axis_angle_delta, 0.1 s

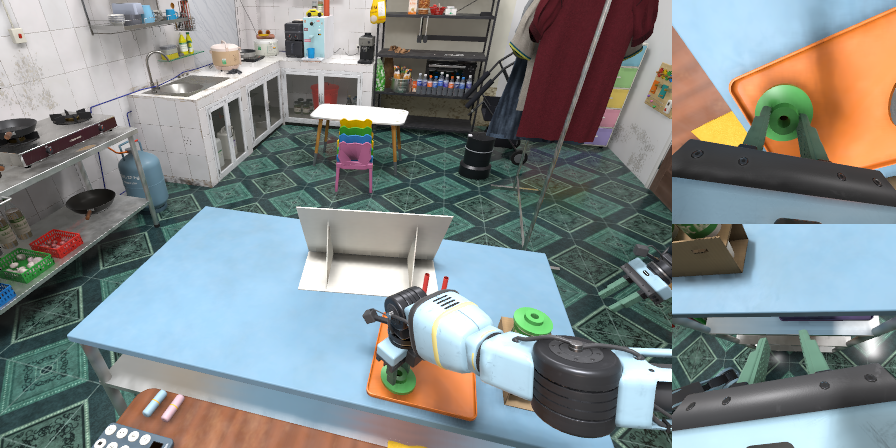R 413 -37 915, 31 59 -75, 89 -46 0, 40. L 496 573 876, 1 -1 -100, 24 -97 1, 35. Base. Camera 76 941 1627, 75 -37 -54, -44 -90 0

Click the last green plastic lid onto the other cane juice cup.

right position: 0.0 0.0 0.0
left position: -1.7 -1.8 3.0; rotation: -0.23 -0.03 0.97 0.2; gripper: 2.7
base: 0.0 0.0 0.0
